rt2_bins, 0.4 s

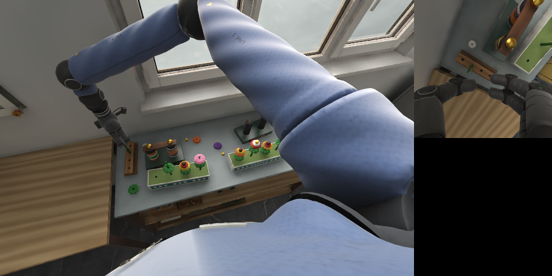R 690 258 964, -1 0 -100, -91 -42 1, 23, tips 0 -24 158, 15 22 160, -15 22 160. Base. Head -15 55. Camera 128 -20 1650, 55 -15 -82, -26 -97 0

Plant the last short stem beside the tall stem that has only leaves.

0 153 157 85 128 128 128 216 128 128 128 128 128 128 128 128 128 128 128 128 128 128
